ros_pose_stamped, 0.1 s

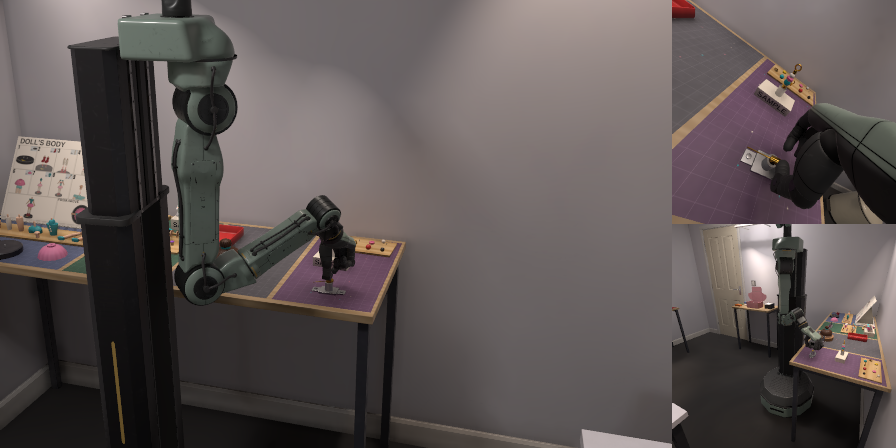R 327 291 846, 0 0 -100, 25 97 0, 8, tips 22 37 129, 24 76 130, 8 52 89, -13 48 79. Base. Camera 555 -1421 1637, -12 93 -35, 99 14 2
pose: {position: {x: 0.3273, y: 0.2909, z: 0.8463}, orientation: {x: -0.126, y: -0.992, z: -0.002, w: 0.002}}
gripper: {position: 0.0077}
thumb: {thumb_x: 0.0224, thumb_y: 0.0371, thumb_z: 0.1285}
index: {index_x: 0.0236, index_y: 0.0756, index_z: 0.1303}
middle: {middle_x: 0.0082, middle_y: 0.0522, middle_z: 0.0892}
ring: {ring_x: -0.0132, ring_y: 0.0484, ring_z: 0.0793}
base: {forward: 0.0000, left: 0.0000, turn_left: 0.000}

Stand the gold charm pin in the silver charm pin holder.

pose: {position: {x: 0.3269, y: 0.2901, z: 0.8342}, orientation: {x: -0.126, y: -0.992, z: -0.002, w: 0.001}}
gripper: {position: 0.0064}
thumb: {thumb_x: 0.0224, thumb_y: 0.0391, thumb_z: 0.1285}
index: {index_x: 0.0236, index_y: 0.0746, index_z: 0.1303}
middle: {middle_x: 0.0082, middle_y: 0.0523, middle_z: 0.0887}
ring: {ring_x: -0.0132, ring_y: 0.0484, ring_z: 0.0794}
